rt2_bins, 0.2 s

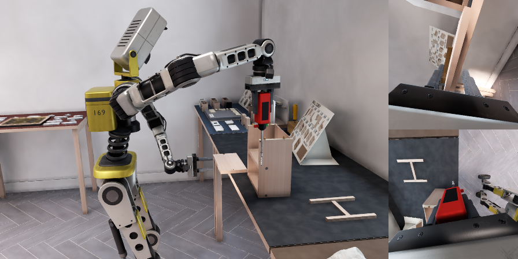R 527 -316 1188, 1 0 -100, -98 -20 -1, 42. L 412 196 808, 100 -1 0, 0 0 -100, 44. Base. Camera 184 -1464 1432, 9 96 -25, 99 -10 -3

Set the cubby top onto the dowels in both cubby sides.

0 128 128 128 128 128 128 181 132 128 128 128 128 128 154 128 128 128
